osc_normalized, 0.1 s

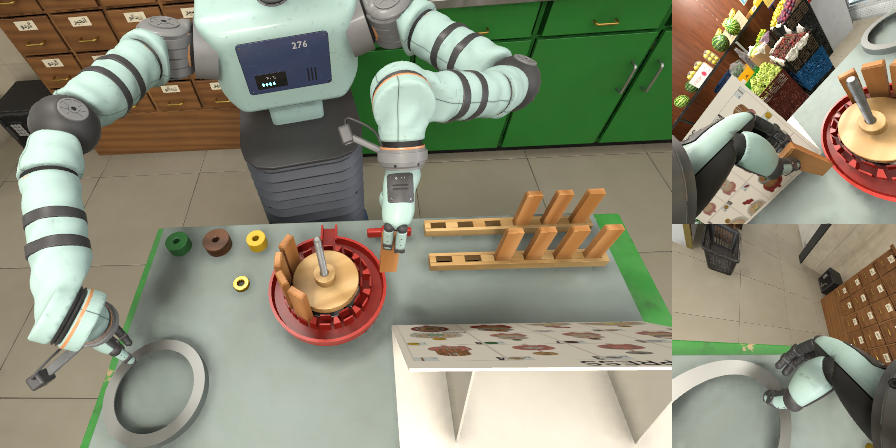R 611 -346 60, 24 17 -96, -78 -55 -29, 31, tips 13 17 105, 20 61 105, 6 61 105. L 571 120 197, -1 1 -100, -98 17 1, 8, tips 13 -28 105, 20 -49 105, 6 -48 106. Base. Camera 892 25 686, -60 2 -80, 15 98 -8

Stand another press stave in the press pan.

[0.000, 0.000, 0.000, 0.000, 0.000, 0.000, 0.24, 0.000, 0.000, 0.000, 0.000, 0.000, 0.000, 0.000, 0.000, 0.000, 0.069, -0.157, 0.024, 0.000, 0.000, 0.000, 1.00, 0.000, 0.000, 0.000, 0.000, 0.000, 0.000, 0.000, 0.000, 0.000, 0.000, 0.000, 0.000]
